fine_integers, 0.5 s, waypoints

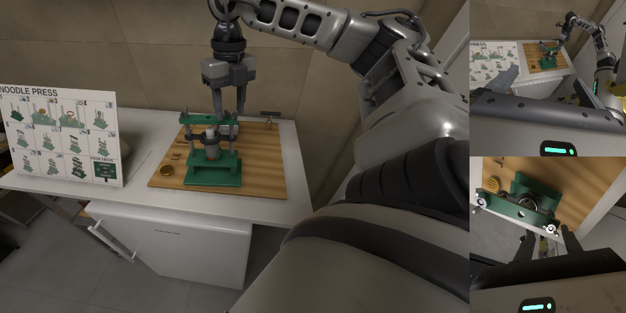R 402 -309 256, 0 0 -100, -16 -99 0, 52. L 356 215 558, 26 -83 -49, -96 -29 0, 110. Base. Head -42 43. Camera 101 -55 466, 54 -49 -68, -67 -74 0
40222,-30909,25576,-31295,2444,-25,5167,35634,21547,55762,18468,-13617,10732,11000,0,0,0,-7321,7496

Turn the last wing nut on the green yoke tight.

40735,-31775,25354,-31295,2457,-8,5167,35660,21519,55760,18470,-13620,10729,11000,1,0,3,-7315,7491
